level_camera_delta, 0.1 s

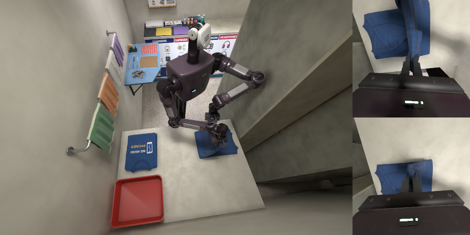R 302 968 334, 7 98 -17, -99 5 -12, 7. L 275 969 523, 3 99 -16, -99 5 9, 7. Base. Camera 1212, -1 85 52, 100 2 0

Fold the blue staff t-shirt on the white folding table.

R494500496500502500498 L498501496500502500499 B498499508
